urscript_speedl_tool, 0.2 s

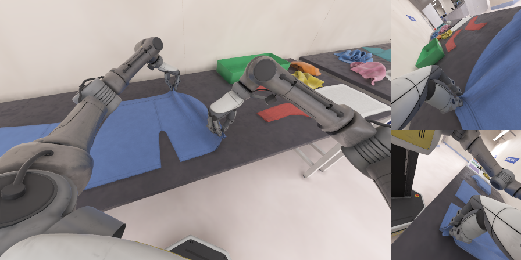R 89 393 371, 1 100 -1, -95 0 -31, 0, tips 17 40 134, 25 53 135, 8 58 137, -11 52 132. L -122 434 749, 0 100 0, -95 0 -32, 0, tips 17 -39 135, 26 -56 136, 2 -54 135, -11 -50 131. Base. Head 20 46. Camera 485, 0 72 69, 100 0 0

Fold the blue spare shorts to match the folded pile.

speedl(in_tool([0.001, 0.078, -0.084, 0.01, 0.01, -0.04]), a=5) # right
rq_move(255) # right
set_thumb([0.000, 0.000, 0.000]) # right
set_index([0.000, 0.000, 0.000]) # right
set_middle([0.000, 0.000, 0.000]) # right
set_ring([0.000, 0.000, 0.000]) # right
speedl(in_tool([0.000, 0.030, -0.038, -0.01, 0.00, -0.03]), a=5) # left
rq_move(255) # left
set_thumb([0.000, 0.000, 0.000]) # left
set_index([0.000, 0.000, 0.000]) # left
set_middle([0.000, 0.000, 0.000]) # left
set_ring([0.000, 0.000, 0.000]) # left
set_base([0.000, 0.000, 0.00])
set_head([0.00, 0.00])
